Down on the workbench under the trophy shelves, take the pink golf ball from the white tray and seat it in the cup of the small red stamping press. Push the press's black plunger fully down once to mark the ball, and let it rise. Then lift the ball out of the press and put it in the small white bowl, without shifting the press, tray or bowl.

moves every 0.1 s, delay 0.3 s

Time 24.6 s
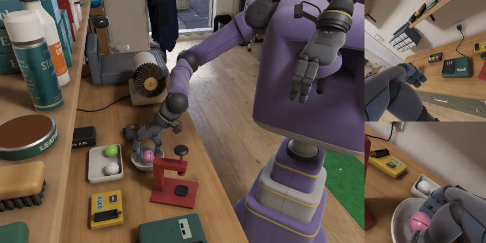C535 R473654421497599487401495485033t517514606i526563607m507563607e507609507 L568569384500600500552500586083t517511604i526408607m507408607e652525379

hold
Rt500512498i500492498m500495499
Rt500504500i500497500m500498500
Rt500499500i500501500m500501500
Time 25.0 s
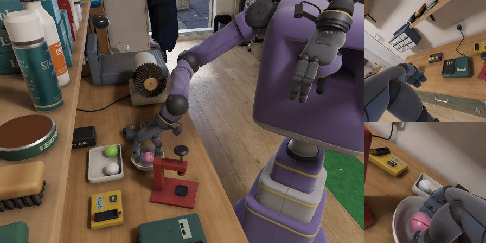C535 R474655421497599487401495485033t517514606i526563607m507563607e507609507 L568569384500600500552500586083t517511604i526408607m507408607e652525379

Rt500497500i500503500m500503500
Rt500496500i500505500m500505500
hold
Rt500499500i500504500m500504500
hold
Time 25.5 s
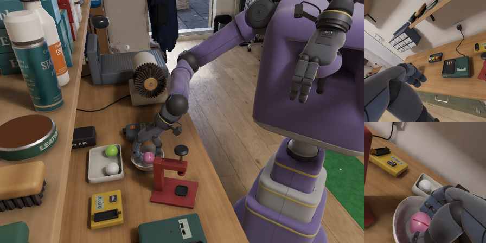C535 R474655421497599487401495485040t517511606i526566607m507566607e507609507 L568569384500600500552500586083t517511604i526408607m507408607e652525379

R501496500t500501500
R501488500
R501478500
R502469501
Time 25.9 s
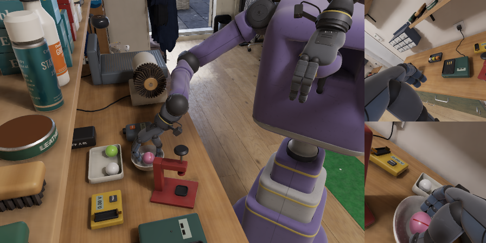C535 R474655421497599487401495485045t517510606i526570607m507570607e507609507 L568569384500600500552500586083t517511604i526408607m507408607e652525379

R505463501
R509458502
R512456502e492485499
R511463502
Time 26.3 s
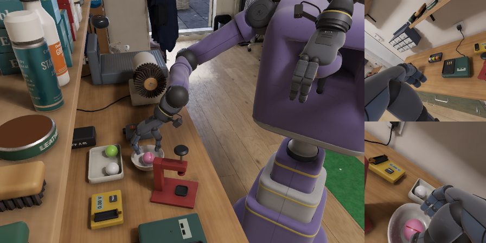C535 R474643421497599487401495485044t517510606i526570607m507570607e505605507 L568569384500600500552500586083t517511604i526408607m507408607e652525379

R509474502
R506487501
R502494501
hold
